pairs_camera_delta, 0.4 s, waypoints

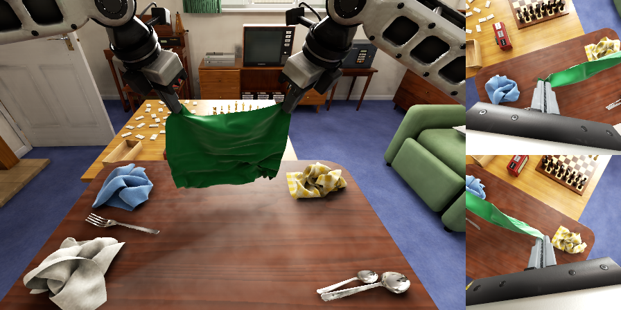R 119 -105 444, -17 46 87, 75 -51 42, 2. L -123 -104 443, 18 46 87, 85 37 -37, 2. Base. Head 0 37. Camera 1285, 0 -80 -60

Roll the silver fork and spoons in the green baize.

R: position x=+10 y=+7 z=+36 rotation rx=-0.1 ry=+0.8 rz=-0.8 grip=+1 | L: position x=+3 y=+7 z=+36 rotation rx=-0.1 ry=-1.0 rz=+0.5 grip=+3 | base forward=+0 left=+0 turn_left=+0.0 | head pan=+0.0 tilt=+0.1
